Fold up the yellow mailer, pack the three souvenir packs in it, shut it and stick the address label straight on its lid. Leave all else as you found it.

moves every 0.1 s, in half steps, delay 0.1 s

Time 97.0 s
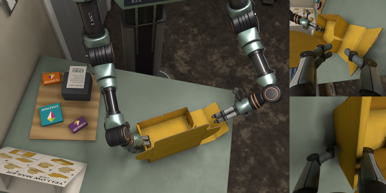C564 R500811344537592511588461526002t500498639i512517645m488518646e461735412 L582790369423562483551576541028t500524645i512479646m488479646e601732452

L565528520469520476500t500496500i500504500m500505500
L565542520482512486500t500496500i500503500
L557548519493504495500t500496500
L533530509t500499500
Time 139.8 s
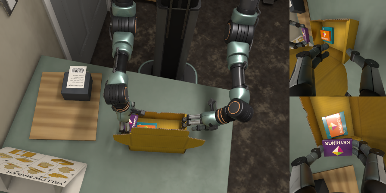C564 R493786361519598496482500402068t500457645i512542647m488542646e486732443 L548784356436577504577564495044t500531646i512470647m488470647e593731433

R577522492500474500500
R547512495500484500500
R517502500
hold
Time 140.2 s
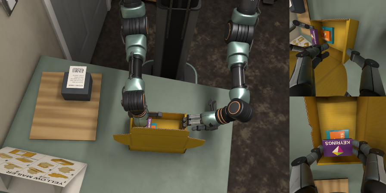C564 R504790360518598499494500400068t500457645i512542647m488542646e494730440 L548784356436577504576564495044t500531646i512470647m488470647e593731433

hold
hold
hold
R499500502
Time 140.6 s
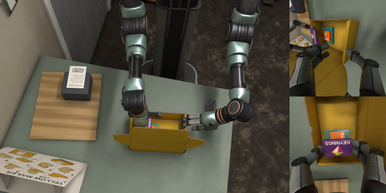C564 R504790360519598499494500400068t500457645i512542647m488542646e494730440 L548784357436577504577564495044t500531646i512470647m488470647e593731433

R497500501
hold
hold
hold
R501520503
